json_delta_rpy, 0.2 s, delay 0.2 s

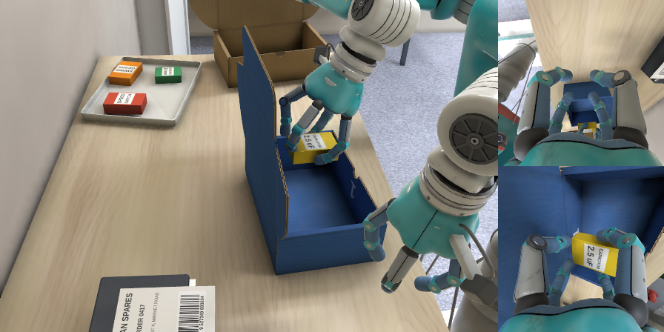R 477 -44 133, 45 -4 -89, -60 73 -33, 51, tips 0 -27 121, 37 0 123, 0 37 123, -24 0 120. L 452 228 151, 8 -19 -98, 77 64 -6, 38, tips 0 26 123, 25 0 123, 0 -26 123, -26 0 123. Base. Camera 698 552 573, -18 -77 -61, -97 23 0

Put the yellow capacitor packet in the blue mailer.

{"right": {"position": {"x": 4.0, "y": 16.2, "z": -24.4}, "grip": 0.29}}
